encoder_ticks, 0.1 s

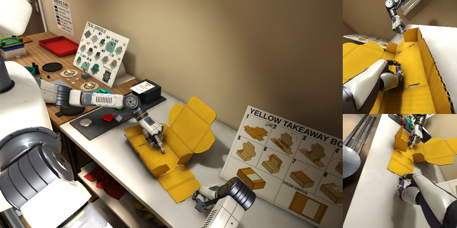R joints 26 50 -26 93 83 -79 -59, 496 -300 814, -1 -7 -100, 23 97 -7, 0, tips 32 78 95, 29 110 121, 5 40 64, -10 38 59, -22 38 54. L joints 35 37 -50 91 86 -51 -49, 528 76 793, 7 -26 -96, -26 93 -27, 0, tips 33 -78 95, 29 -110 121, 5 -40 64, -10 -38 59, -22 -38 55. Torso joints 683. Base. Camera 72 -609 1575, 50 64 -59, 81 -58 6
2340,2623,1749,3111,2993,1154,1382,0,32,78,95,29,110,121,5,40,64,-10,38,59,-22,38,54,2450,2465,1480,3087,3024,1473,1493,0,33,-78,95,29,-110,121,5,-40,64,-10,-38,59,-22,-38,55,683,0,0,2048

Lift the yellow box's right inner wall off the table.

2349,2613,1737,3111,2976,1150,1395,0,33,77,95,29,110,121,5,40,64,-10,37,59,-22,38,54,2454,2463,1471,3081,3009,1467,1500,0,33,-78,95,28,-100,124,5,-40,64,-10,-38,59,-22,-38,55,683,0,0,2048
